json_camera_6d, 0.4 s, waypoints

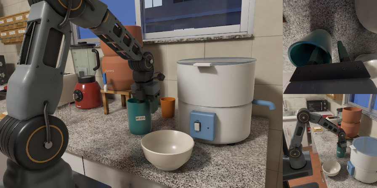R 27 55 787, 15 91 38, 84 8 -53, 42. Camera 340, -5 -97 -23
{"arm": {"position": [0.027, 0.055, 0.787], "rotation": [0.518, -0.402, 0.755, 0.842, 0.083, -0.533], "gripper": 0.042}}

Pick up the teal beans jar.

{"arm": {"position": [0.028, 0.057, 0.789], "rotation": [0.518, -0.403, 0.754, 0.842, 0.083, -0.533], "gripper": 0.002}}
